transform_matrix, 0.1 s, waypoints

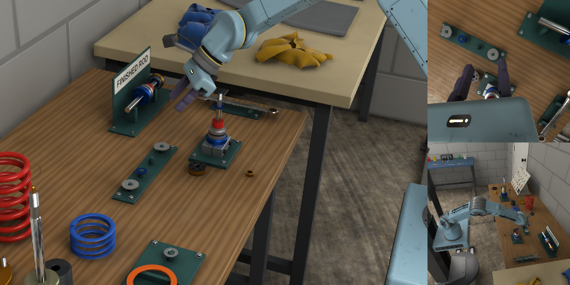R 708 -96 135, 54 36 -76, 58 -82 3, 46. Camera 197 1211 860, 26 -82 -51, -94 -33 6
matrix: 0.615 0.578 0.537 0.708 0.456 -0.816 0.356 -0.096 0.644 0.026 -0.765 0.135; gripper: 0.046

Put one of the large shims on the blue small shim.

matrix: 0.508 0.748 0.428 0.724 0.584 -0.664 0.467 -0.081 0.634 0.012 -0.774 0.101
